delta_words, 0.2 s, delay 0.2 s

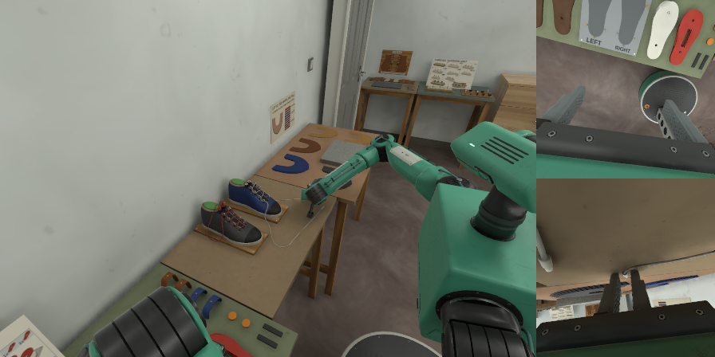R 200 801 1077, 7 62 78, -99 -2 10, 15. L -102 450 118, 0 100 0, 40 0 91, 110. Base. Camera 817, -1 54 84, 100 2 0

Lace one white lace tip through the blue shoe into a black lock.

R away 1 tipaway 0 close 15 L right 0 tipaway 0 B500500500
